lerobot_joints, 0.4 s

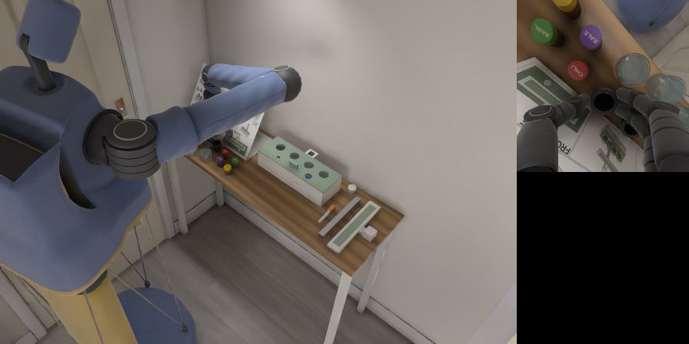R joints 86 23 -111 97 -69 -7 48, 726 -50 54, 0 0 -100, -43 90 0, 42, tips 0 -32 176, 15 31 178, -15 33 178. Torso joints 822. Base. Camera -536 -935 1441, 61 32 -72, 47 -88 0
{"j1.pos": 85.9, "j2.pos": 23.2, "j3.pos": -110.6, "j4.pos": 97.2, "j5.pos": -68.5, "j6.pos": -7.0, "j7.pos": 47.7, "grip.pos": 27, "thumb_x.pos": 0.0, "thumb_y.pos": -32.0, "thumb_z.pos": 176.2, "index_x.pos": 15.2, "index_y.pos": 31.5, "index_z.pos": 177.8, "middle_x.pos": -15.2, "middle_y.pos": 32.6, "middle_z.pos": 177.7, "t1.pos": 821.6, "forward.pos": 0.0, "left.pos": 0.0, "turn_left.pos": 0.0}

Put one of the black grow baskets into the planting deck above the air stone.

{"j1.pos": 88.8, "j2.pos": 26.6, "j3.pos": -108.8, "j4.pos": 100.9, "j5.pos": -71.1, "j6.pos": -5.1, "j7.pos": 52.1, "grip.pos": 18, "thumb_x.pos": 0.0, "thumb_y.pos": -24.0, "thumb_z.pos": 174.1, "index_x.pos": 15.2, "index_y.pos": 26.3, "index_z.pos": 176.4, "middle_x.pos": -15.2, "middle_y.pos": 26.5, "middle_z.pos": 176.7, "t1.pos": 827.4, "forward.pos": -0.2, "left.pos": 0.3, "turn_left.pos": 0.0}
